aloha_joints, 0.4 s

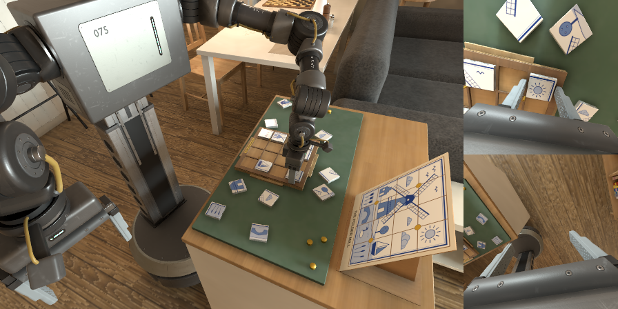R joints 131 43 -129 107 -72 25 148, 498 -358 353, 0 0 -100, 0 -100 0, 110. L joints 77 28 -105 87 -68 -11 -17, 521 230 42, 1 0 -100, 26 -97 0, 58. Torso joints 760. Base. Camera 788 -327 724, -51 51 -70, 75 66 -7
[1.340, 0.494, -1.837, 1.520, -1.181, -0.188, -0.291, 0.52, 2.283, 0.749, -2.257, 1.876, -1.264, 0.428, 2.589, 1.00, 0.760, 0.000, 0.000, 0.000]

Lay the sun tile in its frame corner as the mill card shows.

[1.372, 0.504, -1.831, 1.539, -1.206, -0.167, -0.311, 0.57, 2.284, 0.749, -2.256, 1.877, -1.265, 0.428, 2.589, 1.00, 0.760, 0.000, 0.000, -0.001]
